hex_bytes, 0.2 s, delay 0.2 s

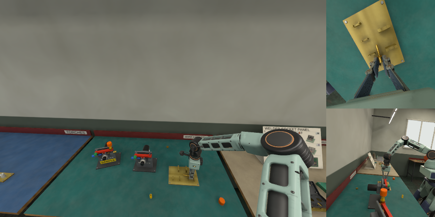R 192 738 471, 0 100 0, 21 0 98, 15. Base. Camera 770, 0 44 90, 100 0 0

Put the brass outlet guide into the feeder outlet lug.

8008007AF7CB80C801F39800800800
